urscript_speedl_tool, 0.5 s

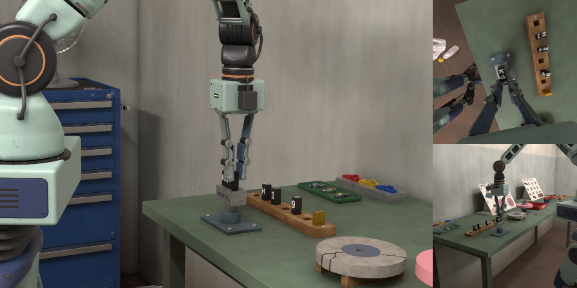R 47 317 1388, 0 100 0, 88 0 48, 15. Base. Camera 1287, 1 19 98, 100 -3 0

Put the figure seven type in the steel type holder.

speedl(in_tool([0.000, 0.000, 0.007, 0.00, -0.01, 0.00]), a=5)
rq_move(179)
set_base([0.000, 0.000, 0.000])
